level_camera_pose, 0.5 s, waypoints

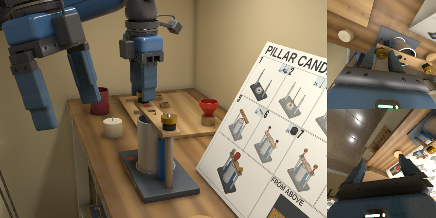R -125 172 523, 24 97 -6, 37 -3 93, 94. L -43 251 855, 0 100 0, 48 0 -88, 40. Base. Camera 1254, 0 32 95, 100 0 0
R469543381524597494537497593094 L489563464500600500548500412040 B500500500

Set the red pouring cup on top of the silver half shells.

L494557469501600499568499426063
